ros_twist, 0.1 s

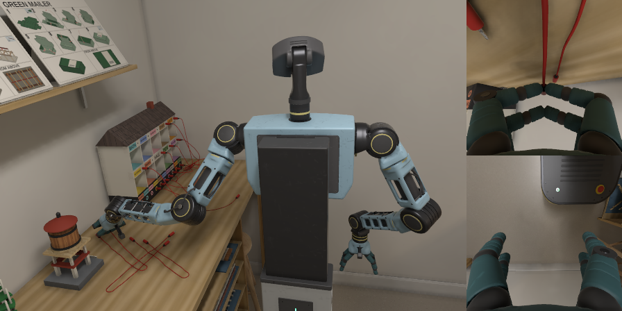R 264 -199 658, 0 0 -100, 0 100 0, 112, tips 19 -66 131, 19 66 131, -19 66 131, -19 -66 131. L 44 790 891, 38 61 -69, -85 53 0, 2, tips 19 8 109, 19 -10 109, -19 -6 108, -19 6 108. Base. Camera -1065 -129 1681, 89 28 -36, 27 -96 -8

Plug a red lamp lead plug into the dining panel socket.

right_twist: {linear: {x: 0.000, y: 0.000, z: 0.000}, angular: {x: 0.00, y: 0.00, z: 0.00}}
right_gripper: {position: 0.112}
right_thumb: {thumb_x: 0.000, thumb_y: 0.000, thumb_z: 0.000}
right_index: {index_x: 0.000, index_y: 0.000, index_z: 0.000}
right_middle: {middle_x: 0.000, middle_y: 0.000, middle_z: 0.000}
right_ring: {ring_x: 0.000, ring_y: 0.000, ring_z: 0.000}
left_twist: {linear: {x: 0.003, y: -0.143, z: 0.001}, angular: {x: 0.00, y: 0.00, z: 0.00}}
left_gripper: {position: 0.000}
left_thumb: {thumb_x: 0.000, thumb_y: 0.000, thumb_z: 0.000}
left_index: {index_x: 0.000, index_y: 0.000, index_z: 0.000}
left_middle: {middle_x: 0.000, middle_y: 0.000, middle_z: 0.000}
left_ring: {ring_x: 0.000, ring_y: 0.000, ring_z: 0.000}
cmd_vel: {linear: {x: 0.000, y: 0.000}, angular: {z: 0.00}}
